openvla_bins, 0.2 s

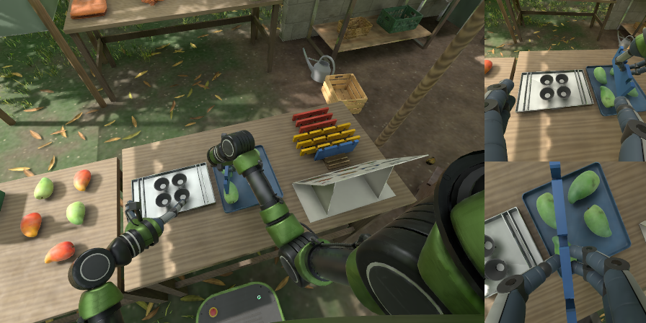R -58 20 886, 11 30 95, 99 0 -11, 6, tips 0 -11 144, 12 11 146, -12 11 146. L -250 128 681, -8 -37 93, 100 -8 5, 126, tips 0 75 145, 12 -74 147, -12 -74 147. Base. Head -16 57. Camera 959, 0 -55 -84

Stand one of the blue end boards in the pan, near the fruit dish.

91 131 137 130 114 107 0 128 128 128 128 128 128 128 128 128 128 128 128 128 128 128 255 128 128 128 128 128 128 128 128 128 128 128 128 128 128
